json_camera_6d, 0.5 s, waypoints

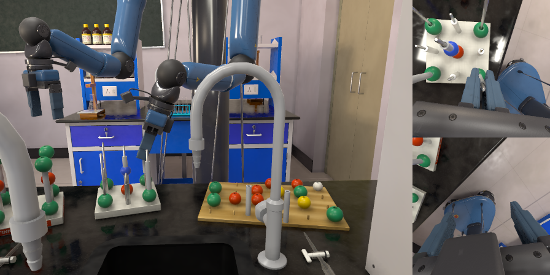R -462 -70 855, 1 97 24, -86 -11 49, 94. L -169 43 789, -36 92 16, -16 -23 96, 11. Base. Camera 1135, -1 -97 -24
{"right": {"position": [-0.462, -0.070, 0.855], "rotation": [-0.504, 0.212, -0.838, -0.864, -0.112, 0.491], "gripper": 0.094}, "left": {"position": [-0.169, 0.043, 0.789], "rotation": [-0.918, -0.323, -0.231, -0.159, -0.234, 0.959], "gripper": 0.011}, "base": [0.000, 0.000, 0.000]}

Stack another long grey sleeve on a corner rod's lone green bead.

{"right": {"position": [-0.462, -0.070, 0.854], "rotation": [-0.504, 0.212, -0.837, -0.864, -0.112, 0.491], "gripper": 0.094}, "left": {"position": [-0.169, 0.049, 0.790], "rotation": [-0.918, -0.323, -0.231, -0.159, -0.234, 0.959], "gripper": 0.026}, "base": [0.000, 0.000, 0.000]}
